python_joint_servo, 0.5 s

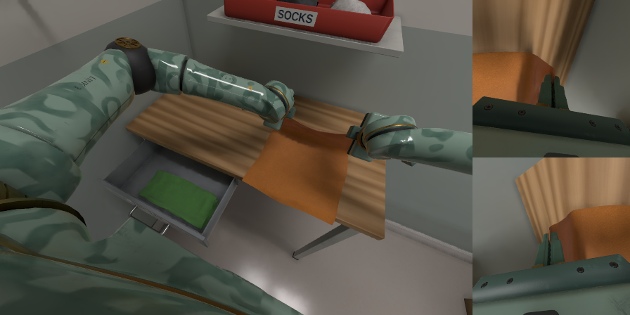R joints 103 29 -115 99 56 -71 25, 639 -134 903, 73 -1 -68, -68 1 -73, 2. L joints 95 26 -104 95 56 -75 18, 645 99 902, 73 -3 -68, 68 -2 73, 2. Torso joints 277. Base. Head 26 54. Camera 157 32 1302, 52 25 -81, 44 -90 0
right.servo_j([1.803, 0.507, -2.003, 1.731, 0.983, -1.236, 0.436])
right.gripper.move(0.002)
left.servo_j([1.660, 0.462, -1.810, 1.666, 0.974, -1.311, 0.315])
left.gripper.move(0.002)
torso.move(0.277)
base.move(0.000, 0.000, 0.000)
head.move(0.450, 0.949)

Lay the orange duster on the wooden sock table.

right.servo_j([1.788, 0.559, -2.013, 1.925, 0.978, -1.378, 0.575])
right.gripper.move(0.003)
left.servo_j([1.637, 0.518, -1.821, 1.865, 0.983, -1.460, 0.457])
left.gripper.move(0.004)
